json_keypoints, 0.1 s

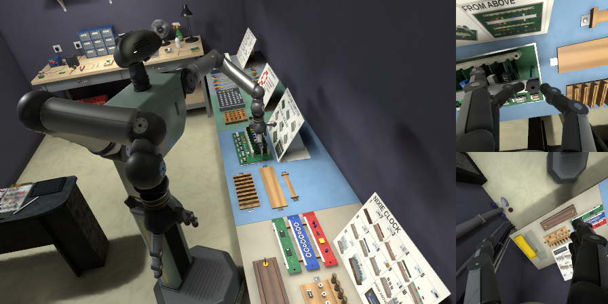R 429 -523 585, 0 0 -100, 0 100 0, 126, tips 0 -75 145, 23 74 147, 0 74 147, -23 74 147. L 326 523 128, 1 0 -100, 21 -98 0, 25, tips 0 23 144, 23 -84 143, 0 -20 146, -23 -82 144. Base. Camera 789 -895 1188, -35 73 -59, 93 34 -13
{"right": {"points": [429.3, -523.1, 705.1, 429.0, -596.0, 585.0, 429.0, -449.9, 585.2], "thumb": [0.0, -75.3, 145.1], "index": [23.0, 73.6, 146.7], "middle": [0.0, 73.6, 146.7], "ring": [-23.0, 73.6, 146.7]}, "left": {"points": [325.1, 523.2, 247.8, 330.7, 501.2, 127.8, 321.3, 545.6, 127.8], "thumb": [0.0, 22.8, 144.3], "index": [23.0, -84.3, 143.0], "middle": [0.0, -20.3, 145.7], "ring": [-23.0, -81.9, 143.5]}, "base": [0.0, 0.0, 0.000]}

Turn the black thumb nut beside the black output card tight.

{"right": {"points": [429.3, -523.2, 705.1, 428.9, -595.9, 585.0, 429.0, -449.8, 585.3]}, "left": {"points": [323.6, 522.4, 249.1, 339.6, 504.5, 129.2, 311.0, 541.5, 129.0], "thumb": [0.0, 23.7, 144.2], "index": [23.0, -90.9, 138.9], "middle": [0.0, -21.0, 145.7], "ring": [-23.0, -87.4, 140.5]}, "base": [-0.1, 0.0, 0.000]}
